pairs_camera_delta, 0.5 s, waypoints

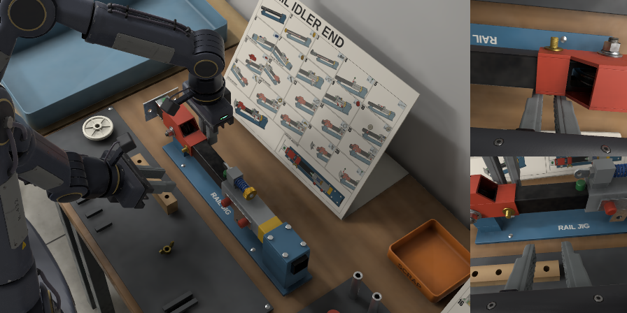R -136 44 1390, 66 5 75, 56 63 -54, 29. L -53 -42 1486, 0 63 78, -57 -64 52, 12. Base. Camera 1206, 0 -63 -78

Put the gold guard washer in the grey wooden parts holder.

R: position x=+5 y=-44 z=+59 rotation rx=+20.5 ry=+21.5 rz=-18.3 | L: position x=-1 y=-1 z=+1 rotation rx=-0.1 ry=+0.1 rz=+0.1 grip=-12 | base forward=+0 left=-1 turn_left=+0.0
